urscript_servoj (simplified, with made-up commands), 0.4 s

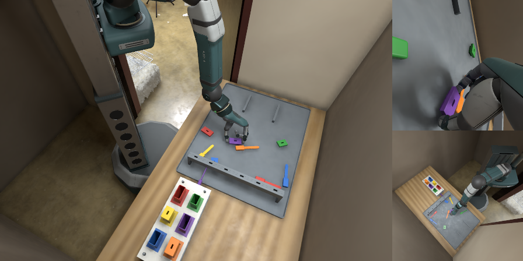R joints 57 68 106 -39 -42, 348 -466 21, -19 -44 -88, 91 -42 1, 31, tips 15 13 124, 15 75 125, 6 43 73. Torso joints 780. Base. Camera 6 -902 828, 20 55 -81, 94 -35 0
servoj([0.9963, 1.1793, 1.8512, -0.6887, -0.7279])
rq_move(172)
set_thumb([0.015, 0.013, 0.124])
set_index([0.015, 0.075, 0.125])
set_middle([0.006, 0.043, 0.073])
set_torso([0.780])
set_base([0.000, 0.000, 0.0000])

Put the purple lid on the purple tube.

servoj([1.0246, 1.1444, 1.8175, -0.4832, -0.1549])
rq_move(214)
set_thumb([0.015, 0.018, 0.124])
set_index([0.015, 0.073, 0.126])
set_middle([0.006, 0.043, 0.070])
set_base([0.000, 0.000, -0.0001])
